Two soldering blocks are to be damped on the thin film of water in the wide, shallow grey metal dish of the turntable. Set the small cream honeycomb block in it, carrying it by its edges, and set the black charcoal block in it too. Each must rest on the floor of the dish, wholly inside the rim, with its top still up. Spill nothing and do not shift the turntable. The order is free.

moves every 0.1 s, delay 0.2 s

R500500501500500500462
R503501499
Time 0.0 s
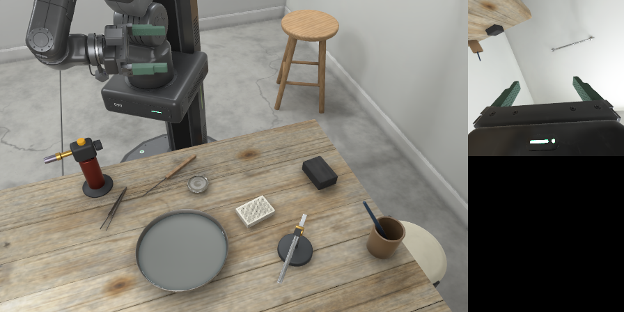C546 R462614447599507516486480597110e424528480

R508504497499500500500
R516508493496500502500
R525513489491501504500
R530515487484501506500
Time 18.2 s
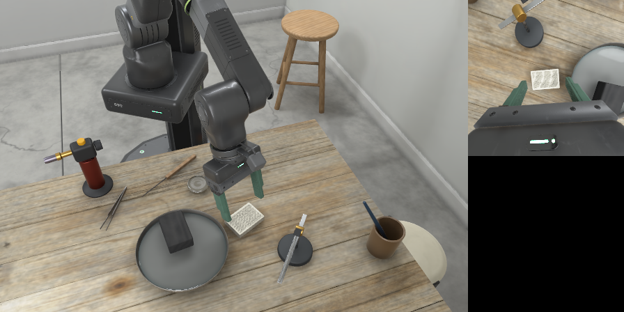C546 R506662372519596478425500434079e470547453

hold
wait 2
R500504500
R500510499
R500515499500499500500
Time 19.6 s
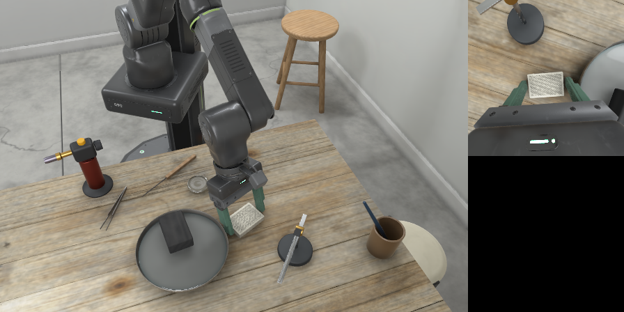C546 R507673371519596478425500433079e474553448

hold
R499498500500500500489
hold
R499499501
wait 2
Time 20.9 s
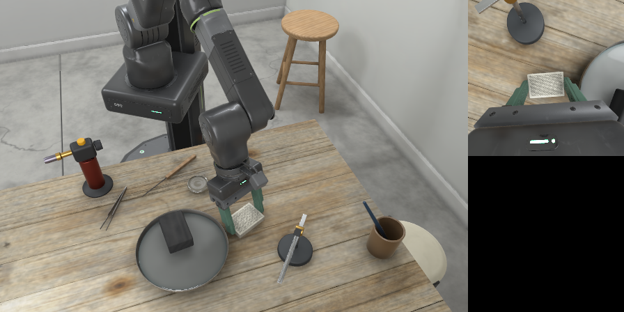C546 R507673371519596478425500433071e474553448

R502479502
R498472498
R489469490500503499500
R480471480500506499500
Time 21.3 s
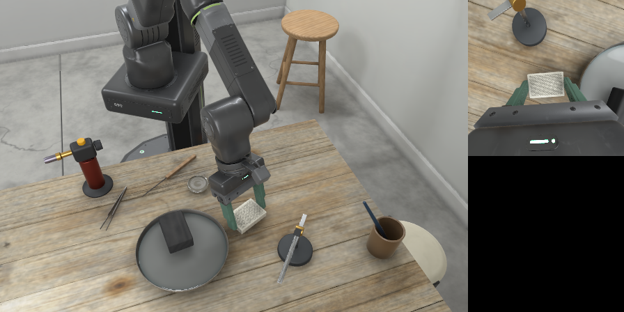C546 R507670372519596478425500433071e473551450

R471475471500509500500
R465480465500511500500
R462487462500512500500
R462493462499512500500
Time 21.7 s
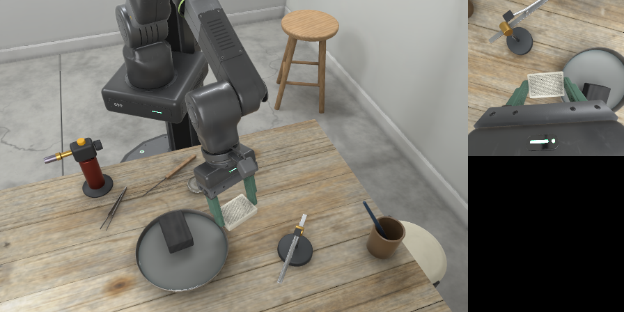C546 R500657364518596477420500440071e467548450

R466498466499510501500
R471503472499508501500
R480507482500505500500
R489509490
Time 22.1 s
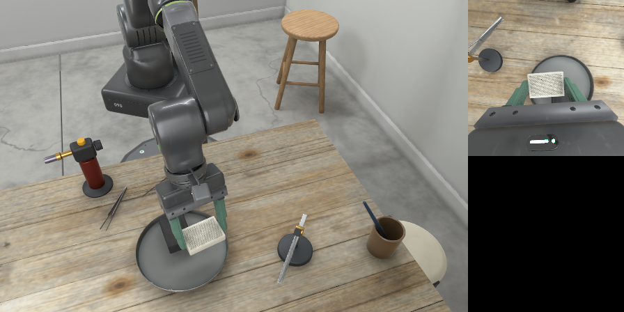C546 R485654347514596474411500454071e461552442

R496505497
R499501500499500500500
hold
hold
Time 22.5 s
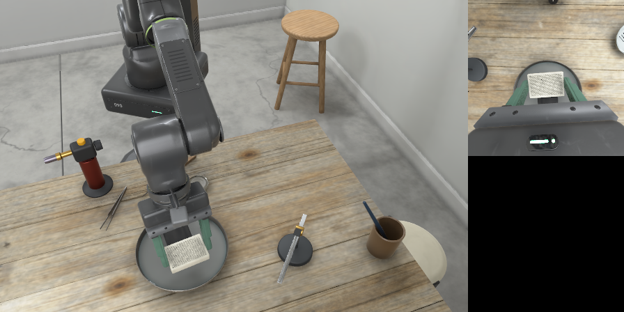C546 R479657342513596474409500458071e460556438

R499503501
R499509501
R499515501
R499518501
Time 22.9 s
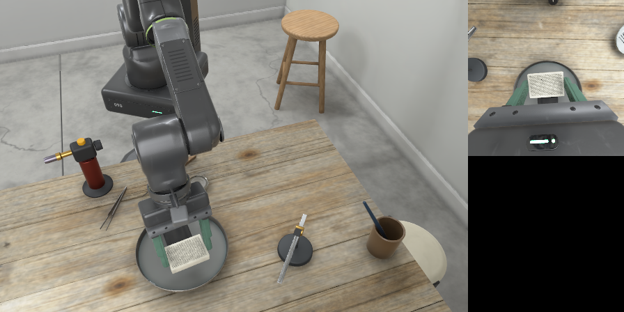C546 R479658342513596473409500458071e460556438

R499515502
R499509501
R500505501
R500505501
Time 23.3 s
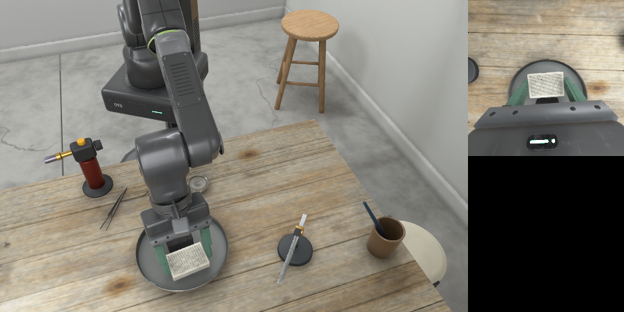C546 R479665342513596473409500458071e461559435

hold
hold
R499500501500500500513
hold
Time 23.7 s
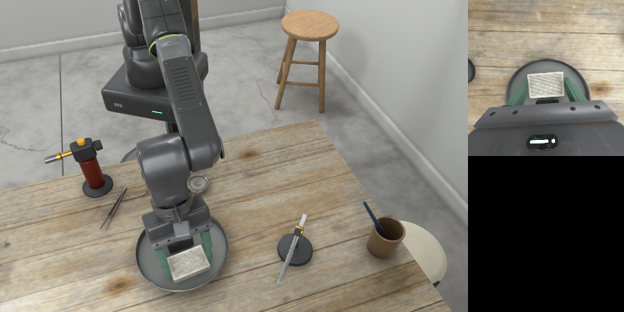C546 R479667342512596473409500458071e461560434

hold
hold
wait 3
R500493501
R500485501
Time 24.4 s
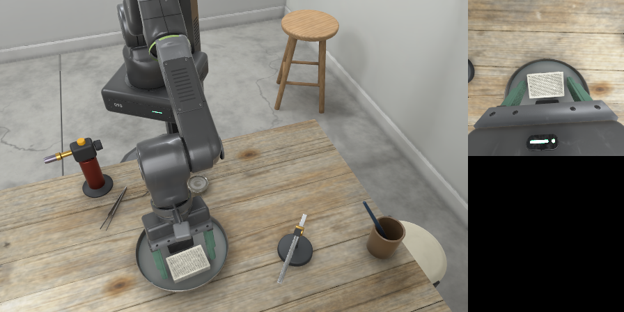C546 R479667342512596473409500458084e461560434

R499475502
R498467504
R497458509
R496455515
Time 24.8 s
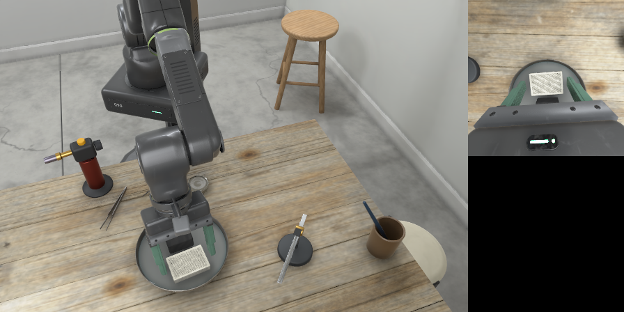C546 R479662342512596473409500458084e460557436

R495460520
R494469521
R495480518
R496487513
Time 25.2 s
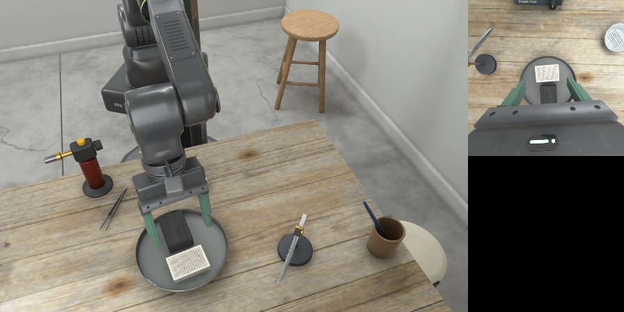C546 R477644347512595473409500458084e457548446

R498494507
R499497503
hold
hold
